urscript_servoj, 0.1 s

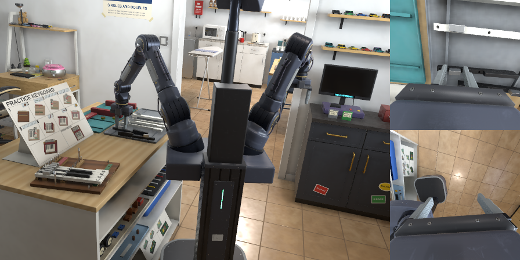R joints 32 -9 2 104 -18 75 -27, 287 -426 1108, 0 0 -100, 0 -100 0, 110. L joints 15 30 -32 101 -1 38 -61, 372 489 886, 1 4 -100, -32 -95 -4, 38. Torso joints 537. Base. Camera -1364 231 1544, 93 -8 -35, -6 -100 8
servoj([0.5567, -0.1520, 0.0346, 1.8151, -0.3065, 1.3118, -0.4676]) # right
rq_move(0) # right
servoj([0.2668, 0.5169, -0.5660, 1.7564, -0.0107, 0.6608, -1.0582]) # left
rq_move(166) # left
set_torso([0.537])
set_base([0.000, 0.000, 0.0000])

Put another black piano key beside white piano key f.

rq_move(254) # left
set_base([0.000, 0.000, -0.0001])
